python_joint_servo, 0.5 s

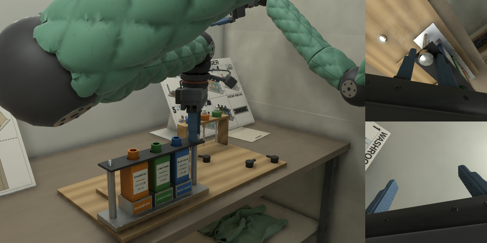R joints 33 11 11 93 66 -80 19, 937 -290 467, 60 76 -25, -18 44 88, 110. L joints 46 42 -73 116 55 -91 102, 610 126 162, 0 0 -100, -56 83 0, 35. Torso joints 944. Base. Camera 7 753 444, 69 -67 -28, -70 -72 0
right.servo_j([0.584, 0.184, 0.197, 1.620, 1.149, -1.393, 0.327])
right.gripper.move(0.110)
left.servo_j([0.806, 0.733, -1.267, 2.017, 0.966, -1.585, 1.785])
left.gripper.move(0.035)
torso.move(0.944)
base.move(0.000, 0.000, 0.000)

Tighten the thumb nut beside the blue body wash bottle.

left.servo_j([0.806, 0.733, -1.267, 2.015, 0.967, -1.584, 1.785])
left.gripper.move(0.000)
